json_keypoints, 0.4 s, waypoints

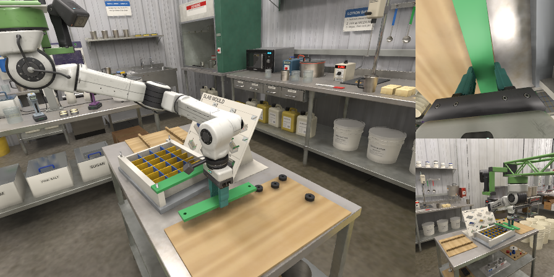R 714 -367 54, 0 0 -100, 5 100 0, 43. Base. Camera 385 -888 526, 46 79 -39, 85 -53 -7
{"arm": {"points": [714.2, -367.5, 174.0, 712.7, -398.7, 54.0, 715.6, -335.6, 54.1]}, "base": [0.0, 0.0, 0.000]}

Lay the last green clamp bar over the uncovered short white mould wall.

{"arm": {"points": [716.7, -294.0, 235.6, 715.6, -320.3, 115.5, 716.8, -266.5, 115.7]}, "base": [0.0, -0.1, 0.000]}
